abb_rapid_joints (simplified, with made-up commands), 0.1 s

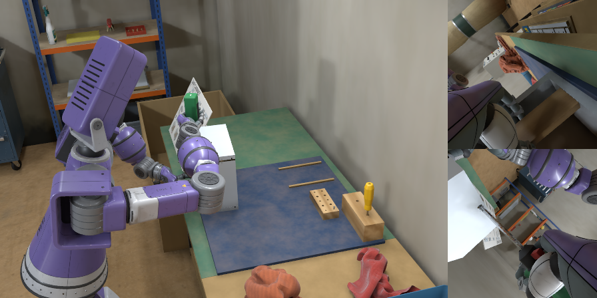R joints 97 -8 -87 90 13 -20 -34, 409 371 1211, 74 67 6, -65 74 -19, 0, tips 12 45 119, 20 51 120, 3 50 122, -12 53 120. L joints 70 89 -117 104 -129 -58 92, 367 343 960, 100 -7 1, 7 99 9, 33, tips 14 -20 125, 19 -69 125, 3 -68 124, -13 -67 121. Torso joints 497. Base. Camera 191 -1273 1999, 15 86 -49, 98 -21 -6
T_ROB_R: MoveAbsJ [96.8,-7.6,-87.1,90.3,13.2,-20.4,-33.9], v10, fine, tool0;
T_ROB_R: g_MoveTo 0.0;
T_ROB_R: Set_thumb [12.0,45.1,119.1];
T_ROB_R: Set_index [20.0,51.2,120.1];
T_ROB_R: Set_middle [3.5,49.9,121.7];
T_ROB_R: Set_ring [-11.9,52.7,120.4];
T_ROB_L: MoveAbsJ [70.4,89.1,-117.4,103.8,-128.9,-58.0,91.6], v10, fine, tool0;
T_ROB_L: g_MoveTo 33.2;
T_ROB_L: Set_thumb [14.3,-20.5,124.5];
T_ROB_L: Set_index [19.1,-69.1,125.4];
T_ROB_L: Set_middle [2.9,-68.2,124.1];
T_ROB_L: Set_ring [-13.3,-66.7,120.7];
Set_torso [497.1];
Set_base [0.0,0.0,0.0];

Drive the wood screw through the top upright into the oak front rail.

T_ROB_R: MoveAbsJ [93.9,-8.1,-86.2,90.3,10.5,-21.2,-34.2], v150, fine, tool0;
T_ROB_R: Set_thumb [22.4,80.7,96.1];
T_ROB_R: Set_index [19.8,40.8,115.1];
T_ROB_R: Set_middle [5.4,37.4,114.6];
T_ROB_R: Set_ring [-11.5,49.5,119.6];
T_ROB_L: MoveAbsJ [70.4,89.2,-117.4,103.9,-128.4,-57.9,91.3], v20, fine, tool0;
T_ROB_L: g_MoveTo 18.3;
T_ROB_L: Set_thumb [19.5,-72.2,99.5];
T_ROB_L: Set_index [20.1,-35.7,110.8];
T_ROB_L: Set_middle [4.1,-56.2,120.1];
T_ROB_L: Set_ring [-11.9,-60.2,119.3];
